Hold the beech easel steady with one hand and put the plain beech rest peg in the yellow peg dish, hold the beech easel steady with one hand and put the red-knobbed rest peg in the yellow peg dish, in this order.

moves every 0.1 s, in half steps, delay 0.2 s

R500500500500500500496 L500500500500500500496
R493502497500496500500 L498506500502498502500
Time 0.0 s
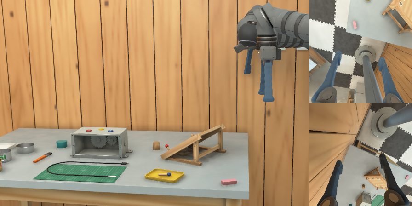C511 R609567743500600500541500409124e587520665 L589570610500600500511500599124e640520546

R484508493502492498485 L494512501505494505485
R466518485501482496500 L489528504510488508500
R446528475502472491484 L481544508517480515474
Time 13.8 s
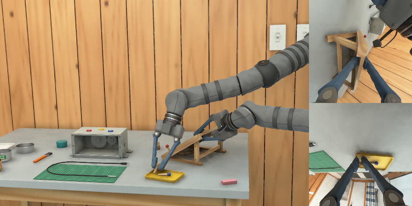C511 R497635626468589467592521465006e598555654 L535615663436545563462411525002e651581585

hold
hold
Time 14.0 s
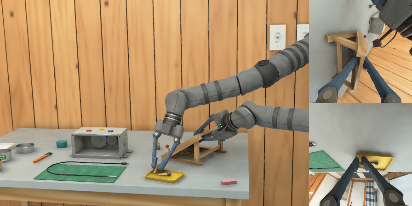C511 R497635626468589467592521466012e598555655 L535615663436545563462411525002e651581585

hold
R500496500
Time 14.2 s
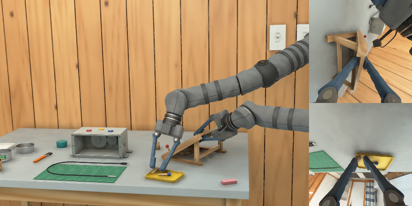C511 R497635626468589467592521466020e598555655 L535615663436545563462411525002e651581585

R500486502
R501472506504498499503
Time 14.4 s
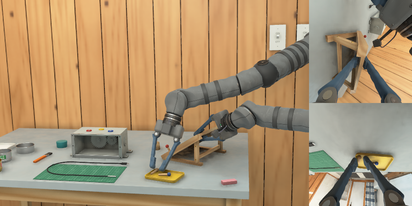C511 R497635626468589467592521466020e598555655 L535615663436545563462411525002e651581585

R501460512508492500500
R505456523513482501505
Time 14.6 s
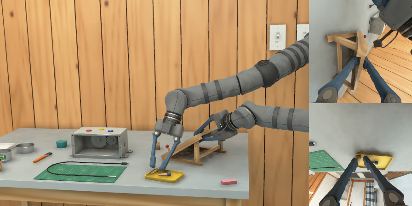C511 R497634626468589467592521466020e598555654 L535615663436545563462411525002e651581585

R508460537519472502500
R509466549523464501503
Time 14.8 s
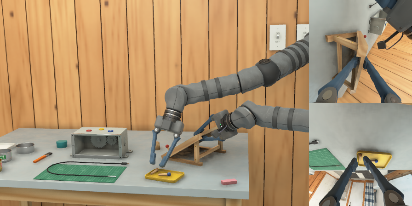C511 R497630627468589468592522469021e598554653 L535615663436545563462411525002e651581585

R509470553525458501500
R510474555527456500503
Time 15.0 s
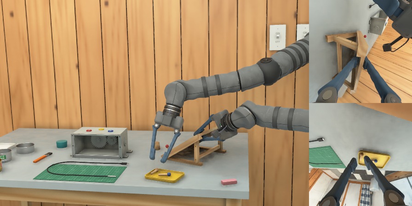C511 R497627630470590470594524477027e599553651 L535615663436545563462411525002e651581585

R512478557526456498500
R513480559526456498504
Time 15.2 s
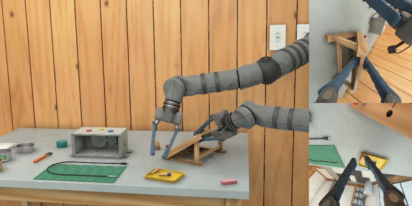C511 R498625634472592473596526490030e599552651 L535615663436545563462411525002e651581585

R511482559524456497500
R511484559524454497503
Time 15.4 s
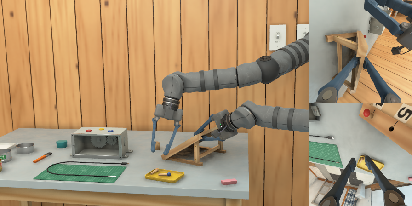C511 R499622640476594477596526507034e598551652 L535615663436545563462411525002e651581585

R510484557523454495500
R512488557522454495500
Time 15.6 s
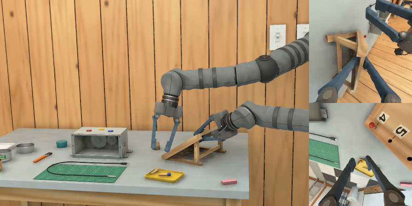C511 R500621643478596480595525517037e597550653 L535615663436545563462411525002e651581585

R511488559522454495500
R513492559521452493503
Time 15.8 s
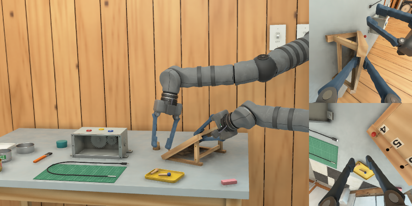C511 R501620648481597484592523530037e596550654 L535615663436545563462411525002e651581585

R512492557521452493500
R512494557519452492500
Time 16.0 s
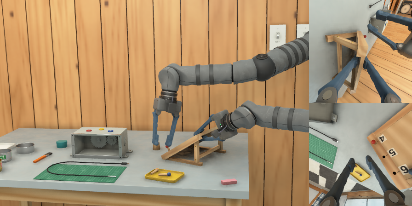C511 R502619652484598487588520543040e595549656 L535615663436545563462411525002e651581585

R510496557519454492500
R510500557518454490500
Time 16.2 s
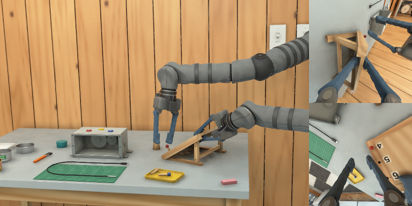C511 R502618657487599491582516556040e594549657 L535615663436545563462411525002e651581585

R510502557516454488500
R510502549514460491500
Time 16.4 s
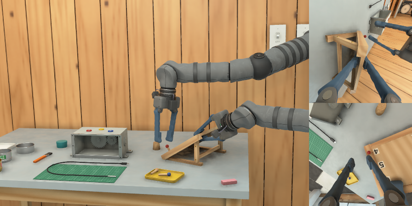C511 R503618661490599494574511566040e593549659 L535615663436545563462411525002e651581585

R508502539510468492500
R505502523507480494500
